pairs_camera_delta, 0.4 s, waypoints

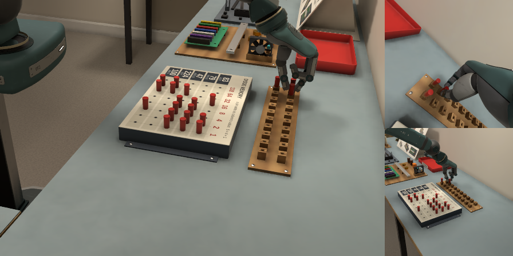R 213 -92 965, -4 86 51, 97 15 -17, 1, tips 15 36 125, 16 59 126, 6 43 74. Camera 447, 4 -86 -51

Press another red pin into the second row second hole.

position x=+0 y=-5 z=-3 rotation rx=+0.1 ry=-0.1 rz=+0.0 grip=-1 thumb thumb_x=+2 thumb_y=+15 thumb_z=-6 index index_x=+3 index_y=-16 index_z=-6 middle middle_x=+0 middle_y=+0 middle_z=-3
